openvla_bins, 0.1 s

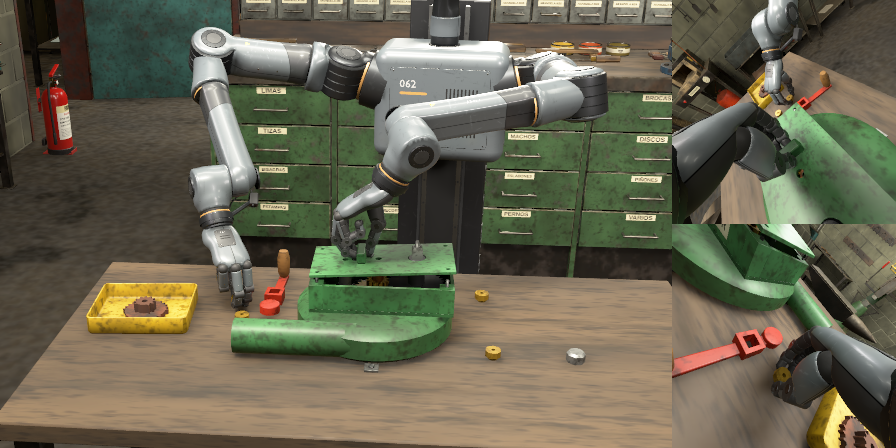R -188 138 1631, 0 93 38, 40 35 -85, 17, tips 17 31 123, 25 66 124, 6 64 124, -14 43 57. L 45 46 1503, 8 93 36, 98 -1 -20, 8, tips 19 -34 123, 25 -60 124, 6 -58 123, -14 -43 56. Base. Camera 763, 0 -93 -38

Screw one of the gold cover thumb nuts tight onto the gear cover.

128 128 128 128 128 128 5 128 128 128 128 128 128 128 128 128 128 128 128 128 128 128 128 127 129 0 128 128 128 128 128 128 128 128 128 128 128 128 128 128 128
